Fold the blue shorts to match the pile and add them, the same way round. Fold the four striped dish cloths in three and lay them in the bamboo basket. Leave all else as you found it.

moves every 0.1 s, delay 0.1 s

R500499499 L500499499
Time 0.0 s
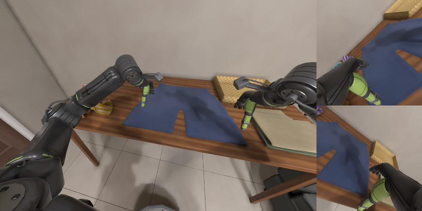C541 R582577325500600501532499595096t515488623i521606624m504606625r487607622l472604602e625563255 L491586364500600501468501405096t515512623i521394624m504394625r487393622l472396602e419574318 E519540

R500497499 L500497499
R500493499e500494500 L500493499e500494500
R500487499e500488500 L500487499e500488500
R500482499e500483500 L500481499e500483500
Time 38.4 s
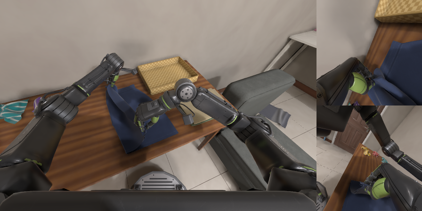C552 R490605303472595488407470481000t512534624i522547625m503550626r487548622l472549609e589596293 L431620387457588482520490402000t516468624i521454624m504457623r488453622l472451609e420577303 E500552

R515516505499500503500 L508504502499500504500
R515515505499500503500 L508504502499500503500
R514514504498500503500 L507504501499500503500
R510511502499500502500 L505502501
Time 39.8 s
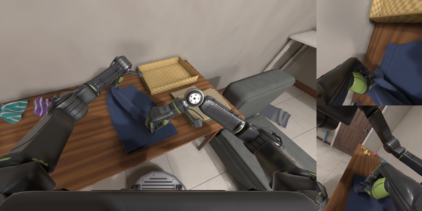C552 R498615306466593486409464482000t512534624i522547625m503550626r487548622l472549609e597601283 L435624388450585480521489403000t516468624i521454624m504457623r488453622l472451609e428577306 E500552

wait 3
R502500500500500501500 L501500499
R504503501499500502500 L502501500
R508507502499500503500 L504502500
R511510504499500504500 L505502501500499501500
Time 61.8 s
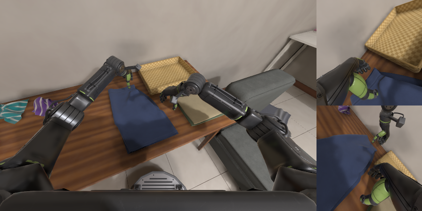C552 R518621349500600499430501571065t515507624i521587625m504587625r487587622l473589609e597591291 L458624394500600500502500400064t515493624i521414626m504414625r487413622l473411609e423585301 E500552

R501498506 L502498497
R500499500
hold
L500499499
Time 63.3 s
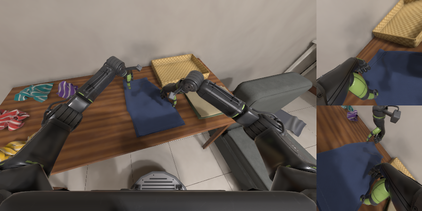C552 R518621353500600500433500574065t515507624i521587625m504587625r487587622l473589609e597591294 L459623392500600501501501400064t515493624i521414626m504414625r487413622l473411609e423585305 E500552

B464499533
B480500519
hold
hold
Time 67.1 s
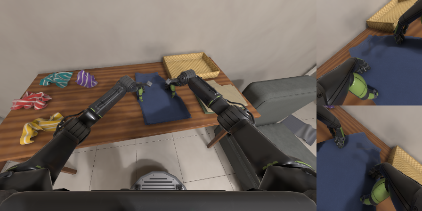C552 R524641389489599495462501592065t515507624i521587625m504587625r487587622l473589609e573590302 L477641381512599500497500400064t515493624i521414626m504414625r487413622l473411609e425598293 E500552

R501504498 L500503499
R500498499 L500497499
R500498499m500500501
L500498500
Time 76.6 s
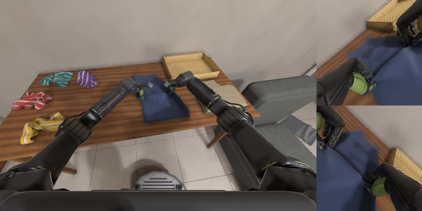C552 R523642390494600499460498592000t516542623i522555627m504558623r488551622l473552609e573591302 L478642381511599502497502400002t519471624i521453624m505454623r487452622l472451609e426599294 E500552

hold
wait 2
R501501498 L498502499499500501500
R501498499 L498498499
R501492499500501499500 L498492499500499501500
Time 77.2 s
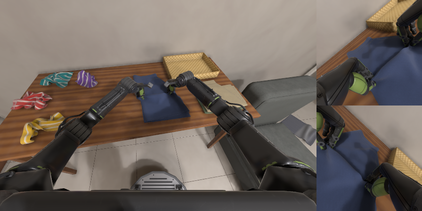C552 R523641389494600499460499592000t516542623i522555627m504558623r488551622l473552609e573591302 L478642381511599501497501400002t519471624i521453624m504455624r487453622l472451609e426599294 E500552

R501485499500502499500 L498486498500498502500
R501480499500502499500 L499481498
R500479499500502500500 L500479499500499501500
R500480499500502500500 L500479499499498501500
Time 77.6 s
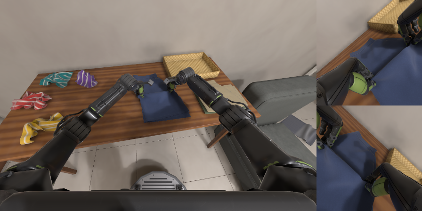C552 R524636389495600499463500593000t516542623i522555627m504558623r488551622l473552609e575589301 L477636380509600501499501400002t519470624i521453625m504454624r487453622l472451609e426597294 E500552

R500480499500502499500 L500479499499498502500
R501480499500502499500 L500480499
R501480499500502499500 L500480500500499502500
R501480499500502499500 L499480499499498502500
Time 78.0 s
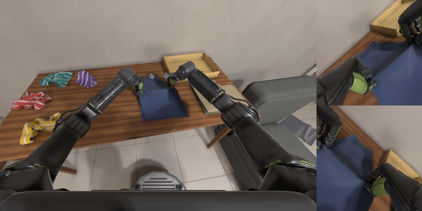C552 R524628389496600499465500594000t516542623i522555627m504558623r488551622l473552609e576587302 L477628380507600500501500400001t519470624i521452625m504454624r487453622l472451609e426594296 E500552

R500481499500502499500 L500481499
R501486499 L500485499500499501500
R500491499500501500500 L500491499500499501500
hold
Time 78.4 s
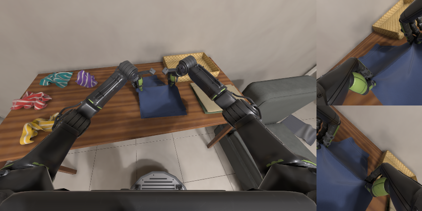C552 R524621389497600499468500595000t516542623i522555627m504558623r488551622l473552609e577584304 L477622380505600500503500400001t519470624i521452625m504454624r487453622l472451609e427592298 E500552

hold
L499498499
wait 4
L499499499
R501498499
hold
Lm501511493
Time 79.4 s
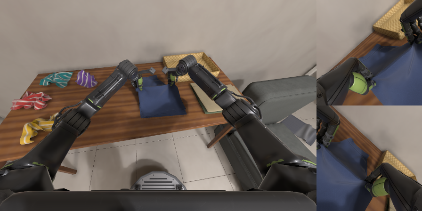C552 R524621389497600499468500595000t516542623i522555627m504558623r488551622l473552609e576584304 L477621380504600500504500400001t519470624i521452625m504454624r487453622l472451609e427591299 E500552

hold
R500497499 L500497499
R500495499 L500494499
R500490499 L500489499
R500484499 L500483499
R500480499 L501480498
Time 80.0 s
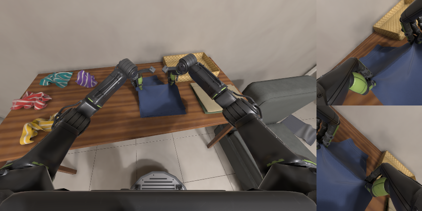C552 R524619389497600499468500595000t516542623i522555627m504558623r488551622l473552609e577583304 L477619380504600500504500400001t519470624i521452625m505454624r487453622l472451609e427590299 E500552

R500479499 L501478498
R500478499 L501478499
R500478499 L501478499500500499500
R500478499 L501478499e500488506
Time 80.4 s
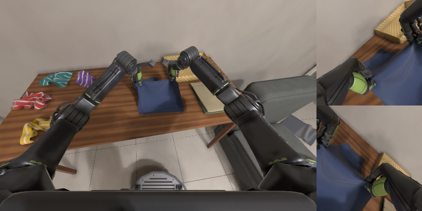C552 R524611389497600499468500595000t516542623i522555627m504558623r488551622l473552609e577580306 L477611380504600500504500400001t519470624i521452625m505454624r487453622l472451609e427587301 E500552

R499478499 L501478499
R499482499 L500482499
R500487498 L500487499
R500493498 L500492499
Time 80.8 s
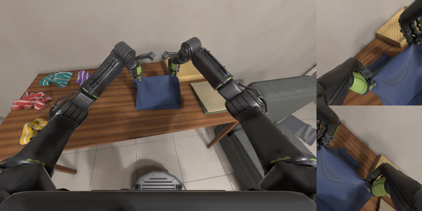C552 R524602389497600499468500595000t516542623i522555627m504558623r488551622l473552609e577576307 L477603380505600500504500400001t519470624i521452625m505454624r487453622l472451609e427583303 E500552

hold
hold
hold
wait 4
R500501499500501501500
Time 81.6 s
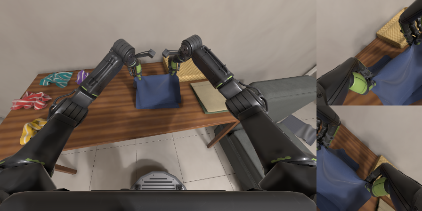C552 R524601389497600499468500595000t516542623i522555627m504558623r488551622l473552609e577575307 L477601380505600500504500400001t519470624i521452625m505454624r487453622l472451609e427582304 E500552

R500504499499501503500 L500499499
R500510499498502506500 L500500499500499501500
R500514499498503508500 L501501498500499502500
R500517498498503510500e505511495 L501501498500500502500
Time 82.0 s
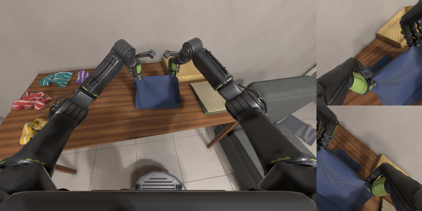C552 R523604389490599497470500596000t516542623i522555627m504558623r488551622l473552609e577577307 L477602380504600500505500400001t519469624i521452625m505454624r487453622l472451609e427582304 E500552

R500518498497503510500 L501501499500500502500
R500518498497503510500 L500502499500500502500
R499516499498502509500 L500501499501500502500
R500511499499502507500 L500501499
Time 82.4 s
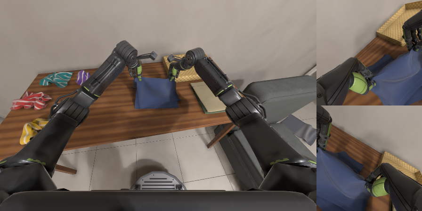C552 R523612389476597493474500597000t516542623i522555627m504558623r488551622l473552609e578582304 L477603380501600500505500400001t519469624i521452625m505454624r487453622l472451609e428582304 E500552

R499507498499501505500 L500500499500500501500
R500502499
R500500499
hold
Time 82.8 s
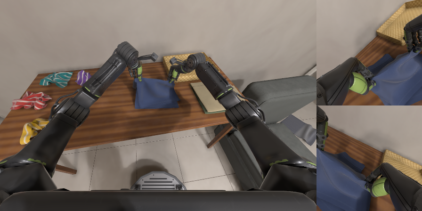C552 R522615389470595493475500597000t516542623i522555627m504558623r488551622l473552609e579585303 L477603380500600500505500400001t519469624i521452625m505454624r487453622l472451609e428582304 E500552

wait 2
Rt506538477
Rt503524488i498482492m501502500r499508502l498508502
Rt500492500i499510500m500516502r499519502l497522502
Rt499468502i499529500m500520502r500529500l499528501
Rt500461502i496530499m500522501r501521499l501524498
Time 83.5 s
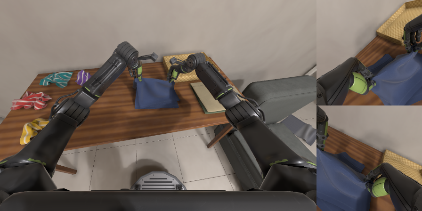C552 R522615389470595493475500597008t515541622i524559627m504568624r487564624l470568612e579585303 L477603380500600500505500400001t519469624i521452625m505454624r487453622l472451609e428582304 E500552

Rt500473501i497521498l502514498
Rt500490499i498507498r500508499l502507498
Rt500499500m500502500l501503499
hold
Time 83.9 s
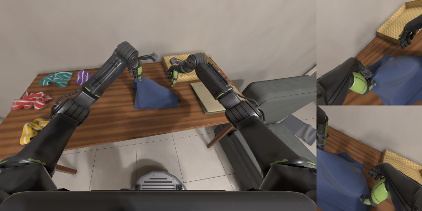C552 R522615389470595493475500597063t515507624i521586625m504586625r488583622l472587610e579585303 L477603380500600500505500400001t519469624i521452625m505454624r487453622l472451609e428582304 E500552

hold
hold
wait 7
R501499499499500502500
R502499499498500505500
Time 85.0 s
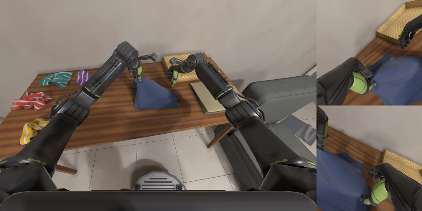C552 R522615389470595492475500597063t515508624i521586625m504586625r488586622l472588609e579585303 L477603380500600500505500400001t519469624i521452625m505454624r487453622l472451609e428582304 E500552

R503500499498500510500
R505500500497501514500
R506501500496501516500
R505501499496500517500
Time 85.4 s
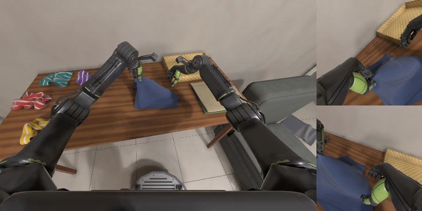C552 R523615389455589489476500597063t515508624i521586625m504586625r488586622l472588609e580587301 L477603380500600500505500400001t519469624i521452625m505454624r487453622l472451609e428582304 E500552

R505501499496500518500
R505501500496500517500
R504501500496500516500
R503501499496500515500
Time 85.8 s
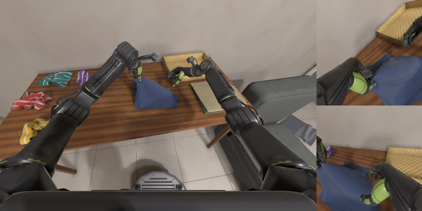C552 R525616389434573483475500597063t515508624i521586625m504586625r488586622l472588609e579590300 L477603380500600500505500400001t519469624i521452625m505454624r487453622l472451609e428582304 E500552

R503501499497500512500
R502500499498500508500
hold
hold
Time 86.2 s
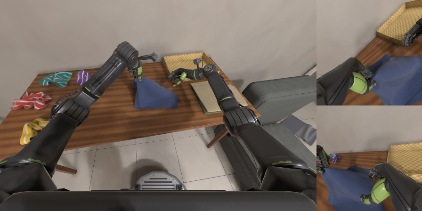C552 R526616389424561480475500597063t515508624i521586625m504586625r488586622l472588609e577591300 L477603380500600500505500400001t519469624i521452625m505454624r487453622l472451609e428582304 E500552

hold
hold
R502498500501499499500
R504497501503497498500
R507496504505494496500
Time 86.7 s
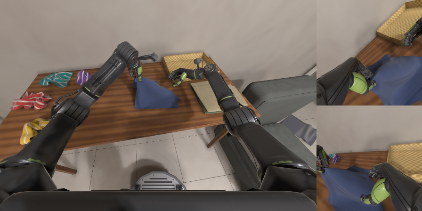C552 R526616390424562480474499597063t515508624i521586625m504586625r488586622l472588609e577590300 L477603380500600500505500400001t519469624i521452625m505454624r487453622l472451609e428582304 E500552

R511496506507492495500
R511495506508491495500
R510496506507492495500
R508495504506493495500
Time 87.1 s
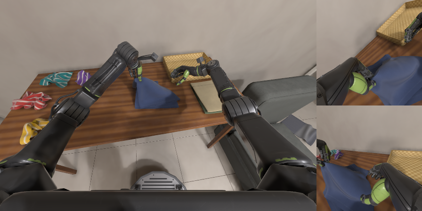C552 R531615393431569478463492592063t515508624i521586625m504586625r488586622l472588609e574582305 L477603380500600500505500400001t519469624i521452625m505454624r487453622l472451609e428582304 E500552

hold
L500498498
hold
R500498496
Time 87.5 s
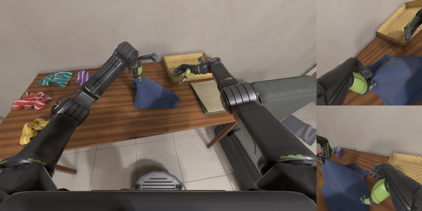C552 R533615394435573478458490590063t515508624i521586625m504586625r488586622l472588609e569570310 L477603380500600500504500400001t519469624i521452625m505454624r487453622l472451609e428582304 E500552

hold
hold
hold
R501498496501500498500t500503500i500497500m500498500r500498500l500498500 L500501497
R500498494501500496500t500506500i500494500m500495500r500495500l500495500 L500504493
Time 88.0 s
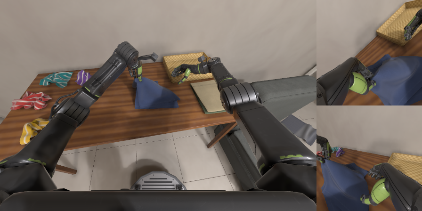C552 R533615394435573478458490590063t515508624i521586625m504586625r488586622l472588609e569570310 L477603380500600500505500400001t519469624i521452625m505454624r487453622l472451609e428582304 E500552

R500497490501500492500i500494500l500495500 L501509489500501500500
R499496488502501490500t500505500i500495500m500495500r500495500l500495500 L501512485
R499495489503501488500t500504500i500498500m500499500 L500515483500501500500
R499495489503500487500t501517497i500491499m500496499 L500516484500501499500
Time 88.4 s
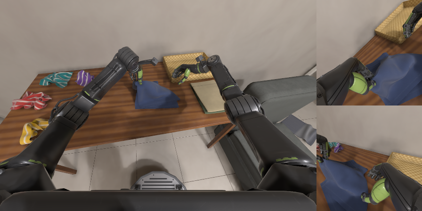C552 R533614391443580480458493590051t515514624i521579625m504581625r488580622l472582609e577581305 L478607376500600500504500400001t519469624i521452625m505454624r487453622l472451609e426586301 E500552

R499495490502500487500t500505500i500497500m500498500 L501518485499502499500
R500497490502500487500t499496501i500501501 L501518485
R500496491503499487500t499491501i500504501e509497498 L501518486500501500500
R500496491504498487500 L501519487500501500500
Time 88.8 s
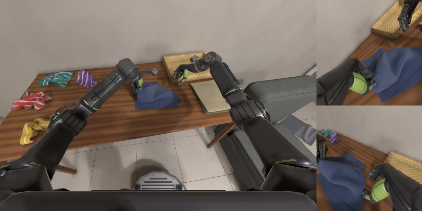C552 R534614388460590483457498590041t515521624i521575625m504578625r488579622l472580609e582584302 L478615370500600500501500400001t519469624i521452625m505454624r487453622l472451609e423591297 E500552

R500495492506498488500 L500520487500501500500
R500495492506497488500 L500519488500501500500
R500495492506497488500 L500520488500502500500e494507491
R501495493506497488500 L500521489
